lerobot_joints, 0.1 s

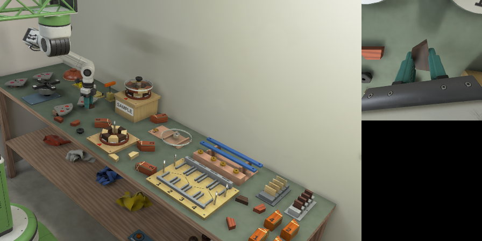R joints -84 81 125 112 -65 -62 30, 608 165 75, 1 0 -100, 92 40 1, 29. Torso joints 606. Base. Camera -528 -1588 1126, 66 58 -48, 70 -71 10
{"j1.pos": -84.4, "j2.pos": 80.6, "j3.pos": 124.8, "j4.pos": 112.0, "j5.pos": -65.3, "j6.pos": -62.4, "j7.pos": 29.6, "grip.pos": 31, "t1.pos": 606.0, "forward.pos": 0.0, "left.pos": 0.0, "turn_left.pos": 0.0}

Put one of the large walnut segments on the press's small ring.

{"j1.pos": -80.3, "j2.pos": 82.2, "j3.pos": 122.3, "j4.pos": 118.1, "j5.pos": -66.0, "j6.pos": -66.2, "j7.pos": 27.5, "grip.pos": 21, "t1.pos": 606.2, "forward.pos": 0.0, "left.pos": 0.0, "turn_left.pos": 0.0}
